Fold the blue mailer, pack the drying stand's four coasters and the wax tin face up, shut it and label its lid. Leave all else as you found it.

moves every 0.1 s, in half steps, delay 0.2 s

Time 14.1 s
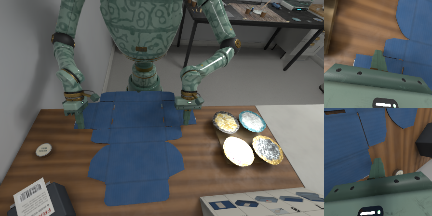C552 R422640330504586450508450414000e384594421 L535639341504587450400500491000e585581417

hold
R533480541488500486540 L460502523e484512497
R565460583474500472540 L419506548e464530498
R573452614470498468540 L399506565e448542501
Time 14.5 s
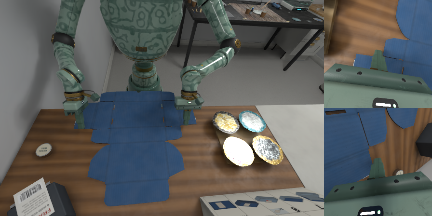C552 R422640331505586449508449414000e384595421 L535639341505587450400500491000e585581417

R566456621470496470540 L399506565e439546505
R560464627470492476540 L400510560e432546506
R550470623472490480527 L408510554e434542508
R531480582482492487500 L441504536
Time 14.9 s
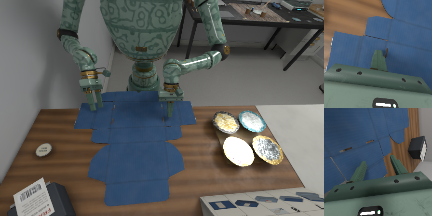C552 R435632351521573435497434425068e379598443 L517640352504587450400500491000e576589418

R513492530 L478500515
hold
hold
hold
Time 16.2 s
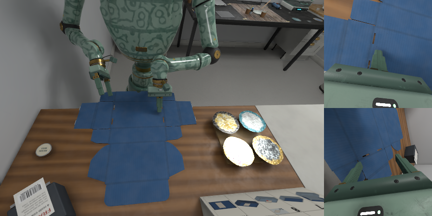C552 R443628371534559427494424435095e375595465 L504642359504587450400500491000e567595419

R566564522486472498500
R559554464496488499490
R548538446
R533526457500498500466
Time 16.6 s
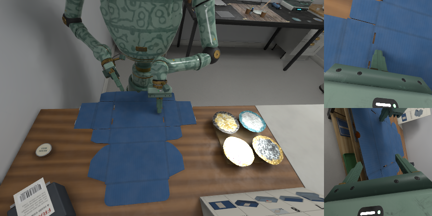C552 R456637388553547429504415447095e376593475 L504643359504586449400500491000e567595419

R517512481
R506498497500500500472
R502492507
R500492506500500500471
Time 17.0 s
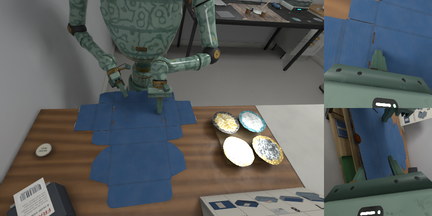C552 R463643381554546430505415448056e383599466 L504643359505586449400500491000e567595419

R500494506
hold
R499500504
hold
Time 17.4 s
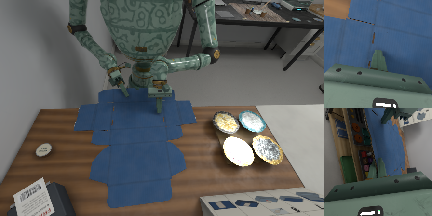C552 R463642381554546429505414449003e383599468 L504643359504586449400500491000e567595419

hold
hold
R500496497523500502500 L501484501
R500490494544500502500 L506456505506498503500
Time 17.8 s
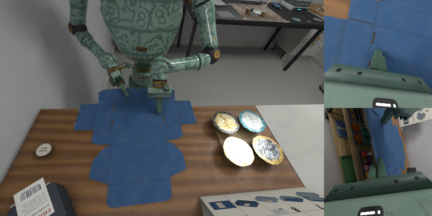C552 R463642382554546429506414449003e383599468 L504643359504586449400500491000e567595419

R500490492564500504500 L521438516517494518500e533484503
R501490493575500506500e487496383 L536434535529492531500e563470511
R504490493580500507500 L545420546530496535500e580458513
R504490493580500507500 L545414554526504531500
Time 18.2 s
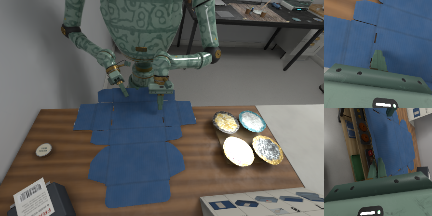C552 R463640380552563442506430429003e378598455 L506636361501589454401495489000e569594420

R500492492578502506500 L539454576520512523500
R497494492570502503500 L532510596514518518500
R498494496544502502500 L522562601509518511500
L514584583505516507500
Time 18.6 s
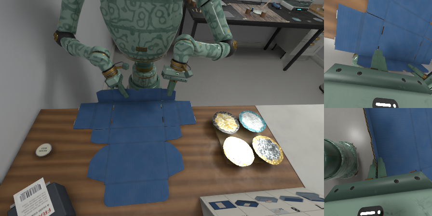C552 R463638378546587483508477403003e381597431 L515622373480594471404476488000e587585425

L509562529503510503500
L508536473
R500498494504504496500 L497510441
L487506437
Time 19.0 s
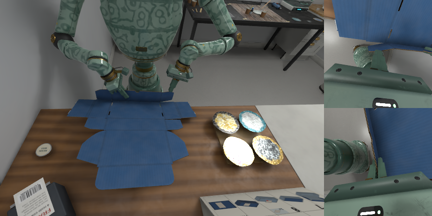C552 R463638378543590499510494401003e383595423 L518634388471593477405470498000e594583440

L471504442
L456502450
L443500459
L435494474
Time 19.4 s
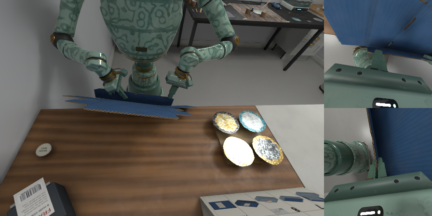C552 R462638377544590499505496400003e382595423 L516635377472593478404471498000e589585432

L436494493
L441498509
L450500520
L460500523
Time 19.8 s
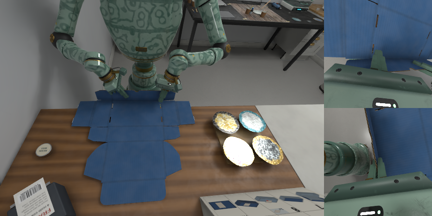C552 R463637377548588501509496400002e382595423 L503635371472593478404471498000e578591424

L480500517
hold
L500500500
hold
